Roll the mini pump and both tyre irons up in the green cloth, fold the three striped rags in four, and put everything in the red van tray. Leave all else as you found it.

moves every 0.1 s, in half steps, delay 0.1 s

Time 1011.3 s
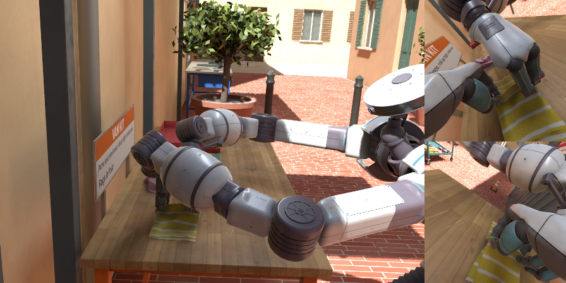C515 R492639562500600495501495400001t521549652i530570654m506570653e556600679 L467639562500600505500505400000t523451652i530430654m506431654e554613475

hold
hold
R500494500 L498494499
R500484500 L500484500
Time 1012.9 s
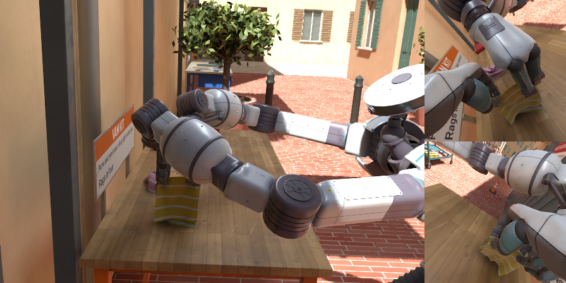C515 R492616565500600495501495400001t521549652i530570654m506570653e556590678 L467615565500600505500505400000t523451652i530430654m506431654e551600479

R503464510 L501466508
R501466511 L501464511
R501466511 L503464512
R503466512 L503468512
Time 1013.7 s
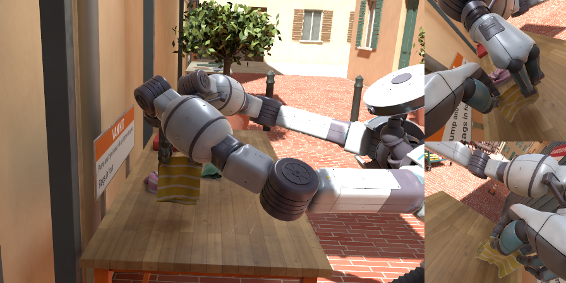C515 R493601570500600495500495400001t521549652i530570654m506570653e558583680 L469601570500600505500505400000t523451652i530430654m506431654e550592485

L499492504
hold
R501500498 L500500500
hold
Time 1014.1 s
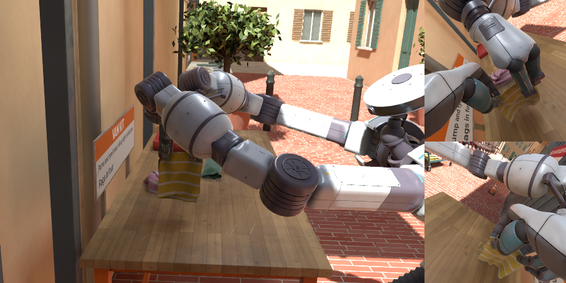C515 R493600570500600495500495400001t521549652i530570654m506570653e558582680 L468600570500600505500505400000t523451652i530430654m506431654e550591485

hold
hold
hold
L500500500
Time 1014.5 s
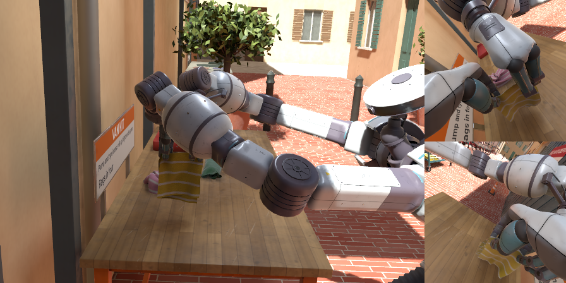C515 R493600570500600495500495400001t521549652i530570654m506570653e558582680 L469600570500600505500505400000t523451652i530430654m506431654e550591485

hold
L502498501
hold
hold
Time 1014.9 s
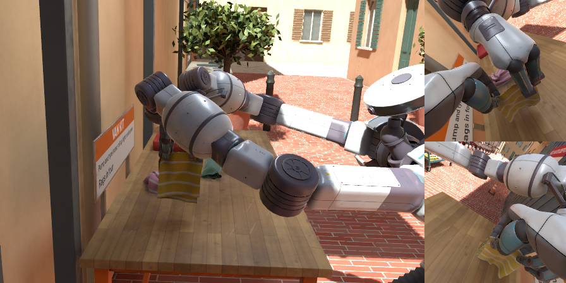C515 R493600570500600495500495400001t521549652i530570654m506570653e558582680 L469600570500600505500505400000t523451652i530430654m506431654e550591485

hold
hold
hold
R498496503 L496496502
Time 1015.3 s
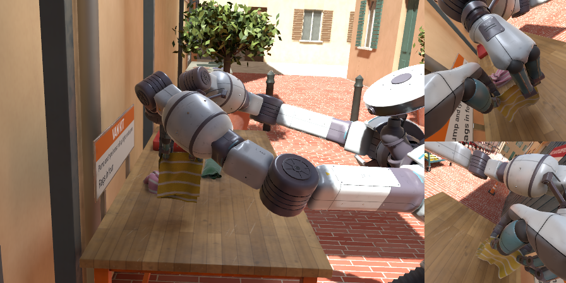C515 R493600570500600495500495400001t521549652i530570654m506570653e558582680 L469600570500600505500505400000t523451652i530430654m506431654e550591485

R495490503 L495490503
R493482505 L493484505
R492478507 L492480507
R491476508 L491476508
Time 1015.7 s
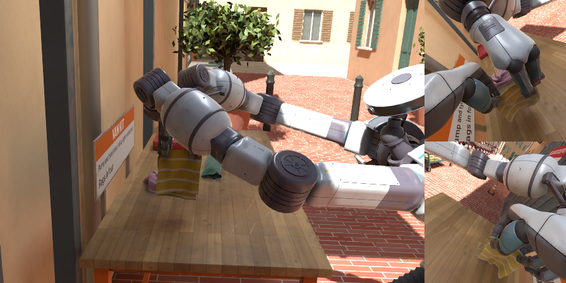C515 R492596571500600495500495400001t521549652i530570654m506570653e558581679 L467597571500600506500506400000t523451652i530430654m506431654e549588488

R491478508 L491476508
R492484507 L492482507
R495490503 L495488503
R496494502 L496494502
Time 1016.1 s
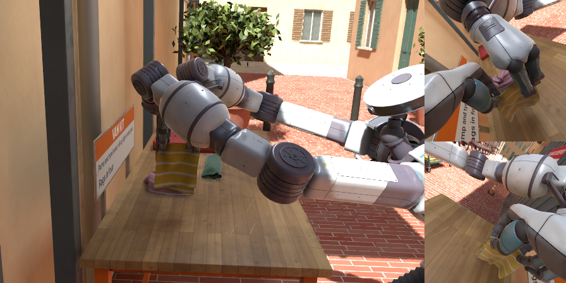C515 R490593573500600495500495400001t521549652i530570654m506570653e557579678 L466592573500600505500505400000t523451652i530430654m506431654e549585492

hold
hold
hold
hold
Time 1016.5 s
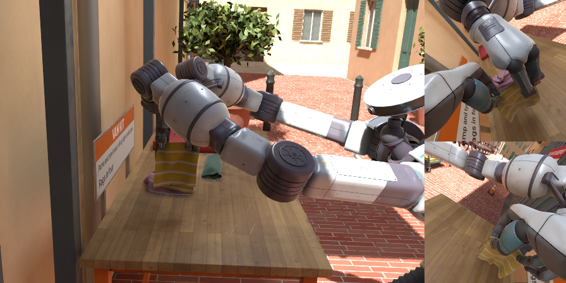C515 R490592573500600495500495400001t521549652i530570654m506570653e557579678 L465592573500600505500505400000t523451652i530430654m506431654e549585493

hold
hold
hold
B500499500
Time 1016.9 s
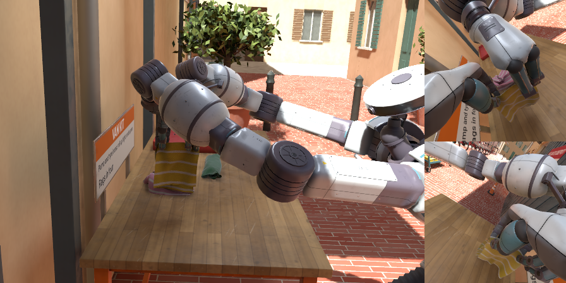C515 R490592573500600495500495400001t521549652i530570654m506570653e557579678 L465592573500600505500505400000t523451652i530430654m506431654e549585493

B500497500
R500500500 B500496500
B500494500
B501493500
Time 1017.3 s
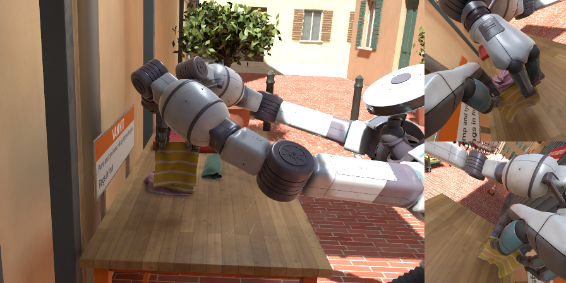C515 R490592575500600495500495400001t521549652i530570654m506570653e557579679 L465592575500600505500505400000t523451652i530430654m506431654e549585494

B501491500
B501490500
B500488500
B500487500
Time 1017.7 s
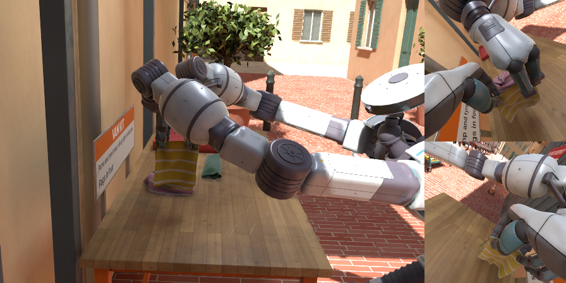C515 R489592579500600495500495400001t521549652i530570654m506570653e557579684 L465592579500600505500505400000t523451652i530430654m506431654e548585499

B501486500
B501484500
B501482500
B501481500
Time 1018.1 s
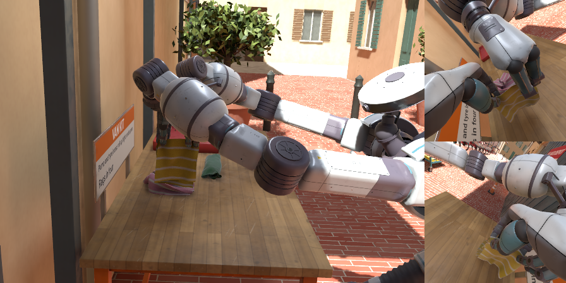C515 R489592586500600495500495400001t521549652i530570654m506570653e556579691 L465592586500600506500506400000t523451652i530430654m506431654e548585506

B501480500
B501479500
B501478500
B501476499
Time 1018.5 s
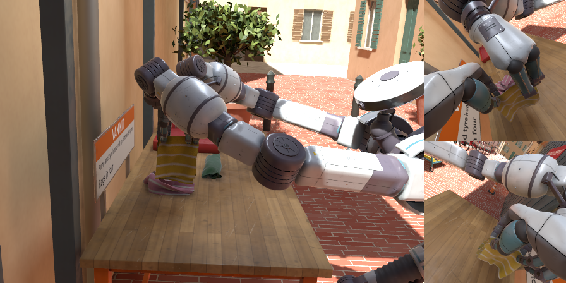C515 R489592595500600495500495400001t521549652i530570654m506570653e556579700 L464592595500600505500505400000t523451652i530430654m506431654e547585515

B501475499
B501474500
L500500500 B502472500
B502471500
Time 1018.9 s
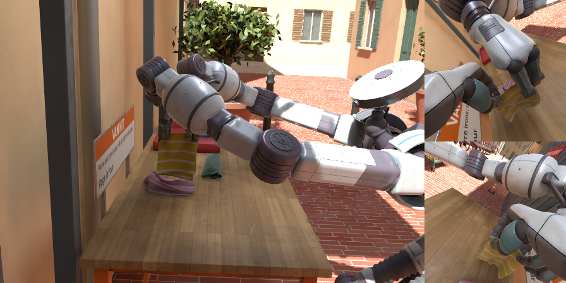C515 R488592607500600495500495400001t521549652i530570654m506570653e555579712 L463592607500600505500505400000t523451652i530430654m506431654e546585527

B502470500
B501469500
B501468500
B502468500
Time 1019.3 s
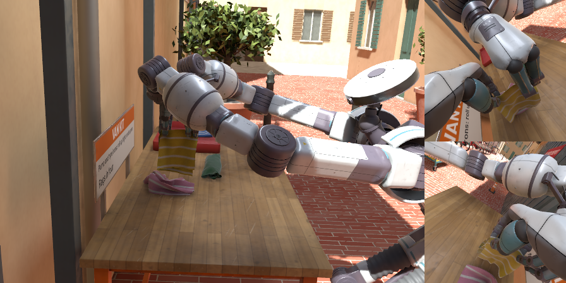C515 R487592621500600495500495400001t521549652i530570654m506570653e555579725 L463592620500600505500505400000t523451652i530430654m506431654e546585540

B502467500
B502466500
B502465500
B502464499
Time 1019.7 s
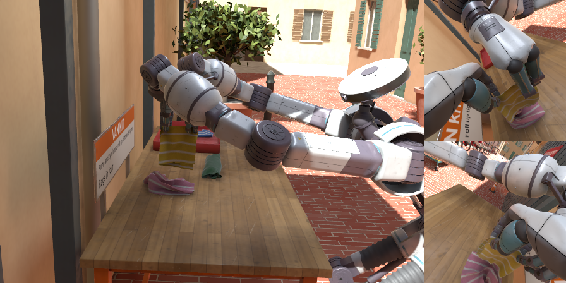C515 R486592635500600495500495400001t521549652i530570654m506570653e553579740 L461592635500600505500505400000t523451652i530430654m506431654e545585555

B501463499
B501462500
B502462500
B502462500
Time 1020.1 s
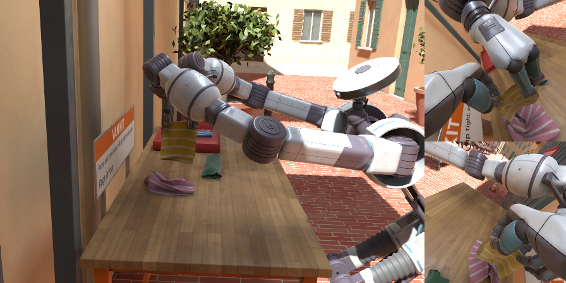C515 R485592652500600495500495400001t521549652i530570654m506570653e553579757 L461592652500600505500505400000t523451652i530430654m506431654e544585572

B502461500
B502461500
B502460500
B502460499
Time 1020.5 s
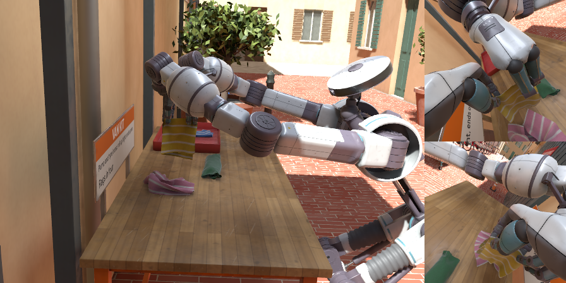C515 R484592670500600495500495400001t521549652i530570654m506570653e552579774 L460592669500600505500505400000t523451652i530430654m506431654e543585589

B502460500
B502460500
B502459500
B502459499
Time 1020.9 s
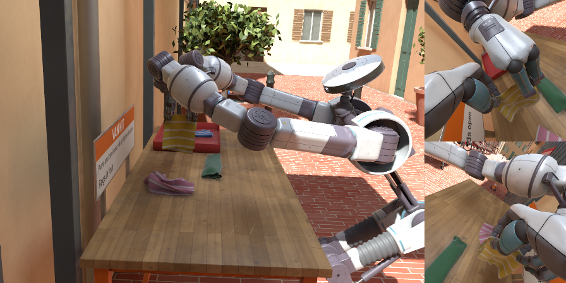C515 R483592687500600495500495400001t521549652i530570654m506570653e551579792 L459592687500600505500505400000t523451652i530430654m506431654e541585607

B502459500
B502459500
B502459500
B502459499
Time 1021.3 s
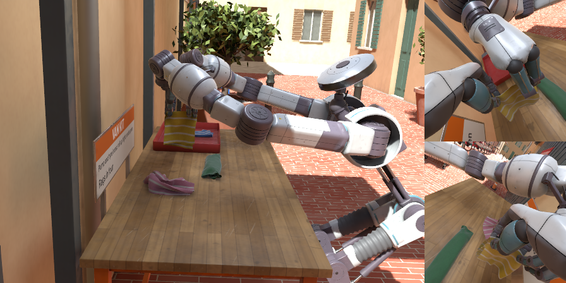C515 R482592706500600495499495400001t521549652i530570654m506570653e550579810 L458592706500600505500505400000t523451652i530430654m506431654e540585625

B502460500
B502460500
B502460500
B502460500
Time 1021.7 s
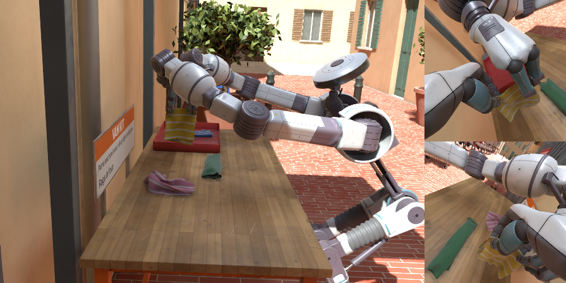C515 R481592724500600495499495400001t521549652i530570654m506570653e549579828 L457592724500600505500505400000t523451652i530430654m506431654e539585643

B502461500
B502461499
B502462499
B502462500
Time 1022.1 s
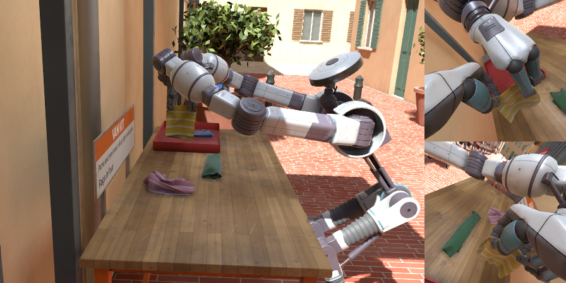C515 R480592741500600495499495400001t521549652i530570654m506570653e548579845 L456592741500600505499505400000t523451652i530430654m506431654e538585660

B502463500
B502464500
B502465500
B502465500
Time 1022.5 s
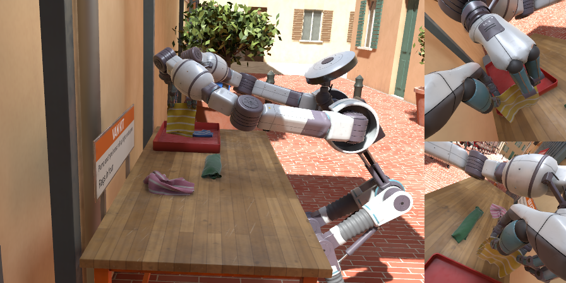C515 R479592757500600495499495400001t521549652i530570654m506570653e547579861 L455592757500600505499505400000t523451652i530430654m506431654e537585676

B502466500
B502467500
B501468499
B501468499
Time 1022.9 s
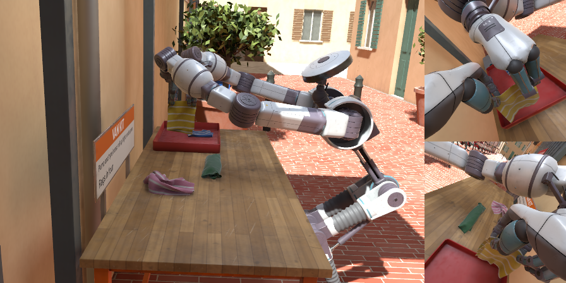C515 R478592772500600495499495400001t521549652i530570654m506570653e547579876 L454592772500600505499505400000t523451652i530430654m506431654e536585691

B502469500
B502471500
B501472500
B501473500
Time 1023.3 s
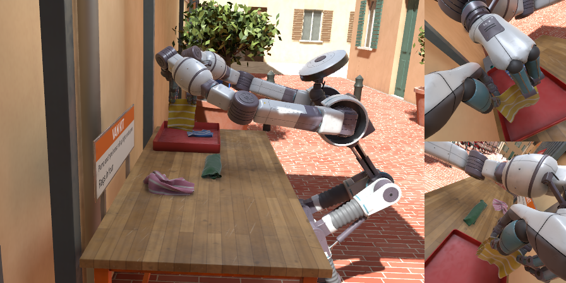C515 R478592785500600495499495400001t521549652i530570654m506570653e546579889 L453592785500600505499505400000t523451652i530430654m506431654e536585704

B501474500
B502476500
B502477500
B501478500
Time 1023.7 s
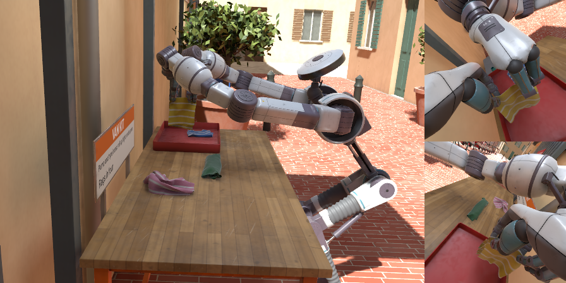C515 R477592796500600495499495400001t521549652i530570654m506570653e545579900 L453592796500600505499505400000t523451652i530430654m506431654e535585715

B501479500
B501480500
B501482500
B501483500
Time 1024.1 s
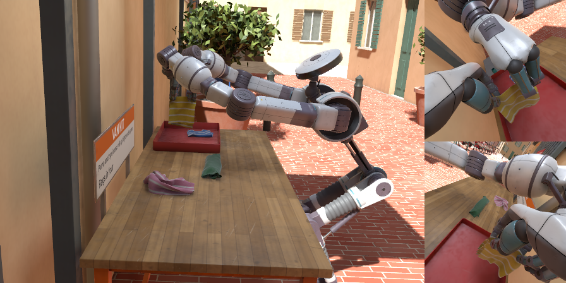C515 R477592805500600495499495400001t521549652i530570654m506570653e545579909 L452592805500600505499505400000t523451652i530430654m506431654e535585724

B501485500
B500486500
B500488499
B500489500
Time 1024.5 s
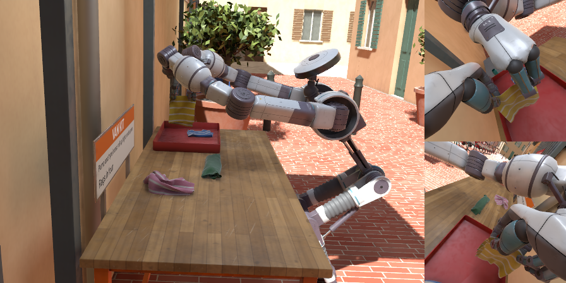C515 R476592811500600495499495400001t521549652i530570654m506570653e545579915 L452592811500600505499505400000t523451652i530430654m506431654e534585730

B501490500
B501492500
B500494500
B500495500
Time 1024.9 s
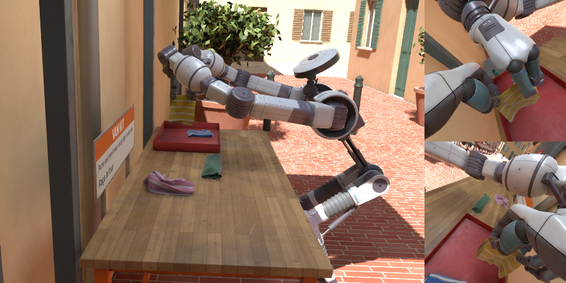C515 R476592815500600495499495400001t521549652i530570654m506570653e544579919 L451592815500600505499505400000t523451652i530430654m506431654e534585734

B500496500
hold
hold
hold
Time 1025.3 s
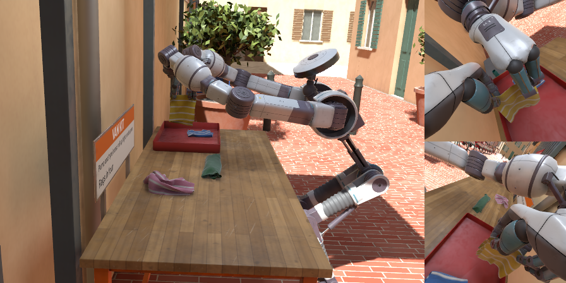C515 R476592816500600495499495400001t521549652i530570654m506570653e544579920 L452592816500600505499505400000t523451652i530430654m506431654e534585735

hold
hold
hold
hold
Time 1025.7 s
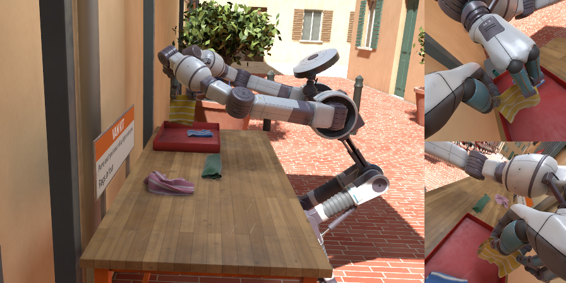C515 R476592816500600495499495400001t521549652i530570654m506570653e544579920 L452592816500600505499505400000t523451652i530430654m506431654e534585735

hold
hold
hold
hold
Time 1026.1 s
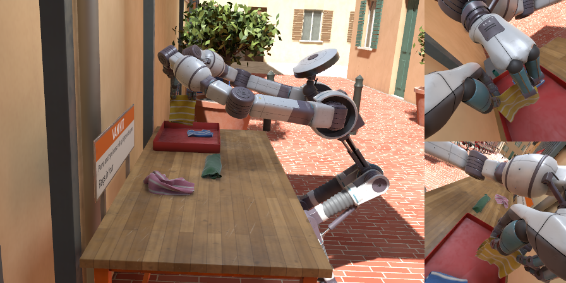C515 R476592816500600495499495400001t521549652i530570654m506570653e544579920 L452592816500600505499505400000t523451652i530430654m506431654e534585735

hold
hold
hold
hold
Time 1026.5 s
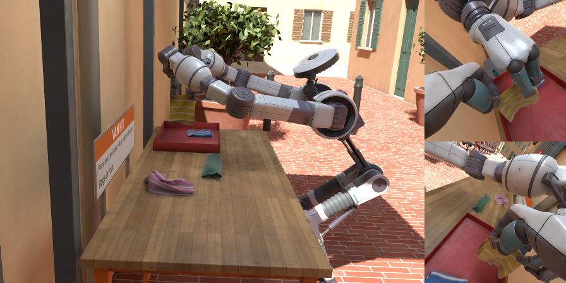C515 R476592816500600495499495400001t521549652i530570654m506570653e544579920 L452592816500600505499505400000t523451652i530430654m506431654e534585735

hold
hold
hold
hold
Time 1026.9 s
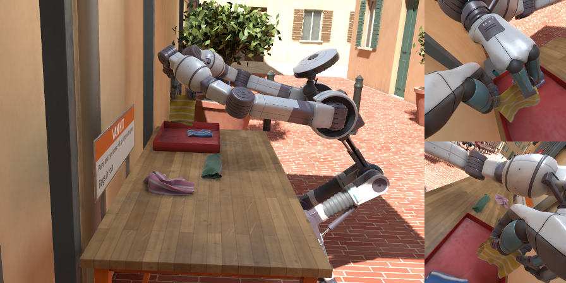C515 R476592816500600495499495400001t521549652i530570654m506570653e544579920 L452592816500600505499505400000t523451652i530430654m506431654e534585735

hold
hold
hold
hold
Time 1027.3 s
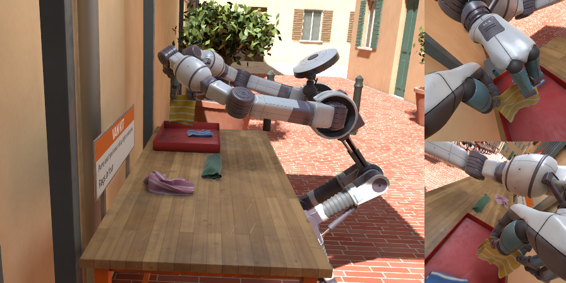C515 R476592816500600495499495400001t521549652i530570654m506570653e544579920 L452592816500600505499505400000t523451652i530430654m506431654e534585735

hold
R493508505 L493508505
R487518510 L485518509
R478528515 L476530514
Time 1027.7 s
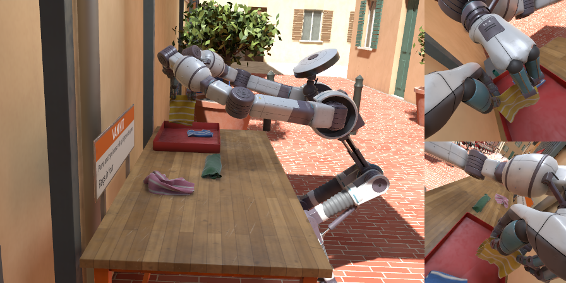C515 R475594817500600495499495400001t521549652i530570654m506570653e544580920 L450594817500600506499506400000t523451652i530430654m506431654e534585737

R472534519 L471536518
R472536519500498500500 L471538518500498500500
R478536518 L474534517
R483534515e502516507 L480532515
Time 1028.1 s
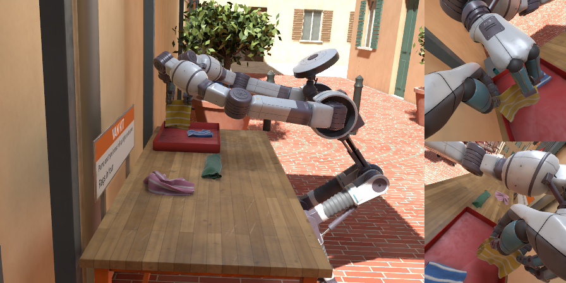C515 R469602821500600495500495400001t521549652i530570654m506570653e543585920 L444602821500600506500506400000t523451652i530430654m506431654e532588744

R486530514e502510507 L486532514
R493530512e504516511 L491530511
R499530512500498500500e504516511 L496530512
R500530510 L497530510
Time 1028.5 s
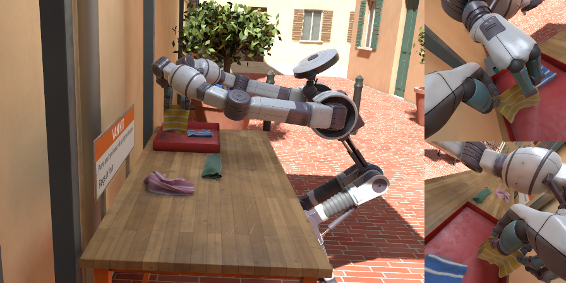C515 R467609824500600495500495400001t521549652i530570654m506570653e544588921 L442609823500600506500506400000t523451652i530430654m506431654e531591746

R500526510 L500528510
R503530510 L501530508
R501526508 L499526507
R501522506 L499524507
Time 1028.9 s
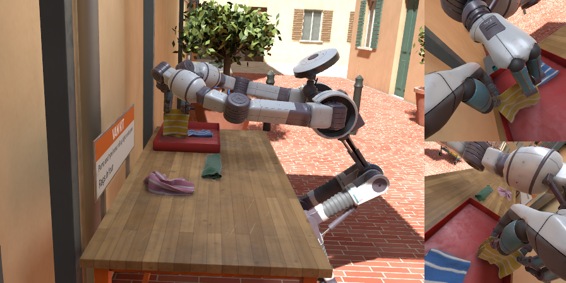C515 R467615826500600495501495400001t521549652i530570654m506570653e545591924 L442615825500600505500505400000t523451652i530430654m506431654e531595746

R500520503 L499520504
R501518498 L498516499
R501514493 L501514493
R500512487 L500514487e501504486
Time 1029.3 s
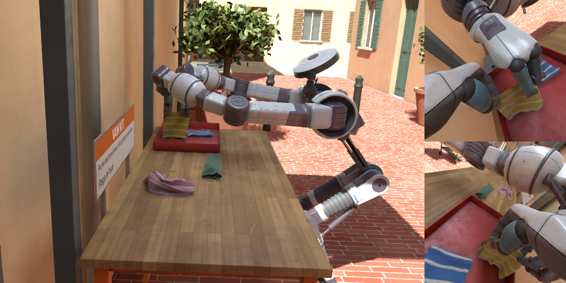C515 R467619825500600495501495400001t521549652i530570654m506570653e545594924 L442619825500600506500506400000t523451652i530430654m506431654e531597745

R500510480e497498495 L500512480e502500481
R501510476e496496492 L500508474
R502508471 L499508472
R502510471 L499510472
